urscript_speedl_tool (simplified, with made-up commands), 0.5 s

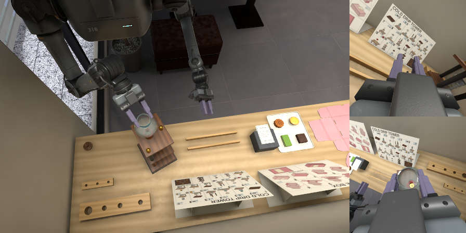R -113 660 300, 44 70 -56, -78 0 -62, 48. L 172 913 453, 16 13 -98, -87 -45 -20, 26. Base. Camera 1164, 0 90 43, 100 0 0

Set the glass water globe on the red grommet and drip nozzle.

right: speedl(in_tool([-0.028, -0.007, 0.011, 0.00, -0.01, 0.00]), a=5)
right: rq_move(152)
left: speedl(in_tool([0.000, 0.000, 0.000, 0.00, 0.00, 0.00]), a=5)
left: rq_move(185)
set_base([0.000, 0.000, 0.000])
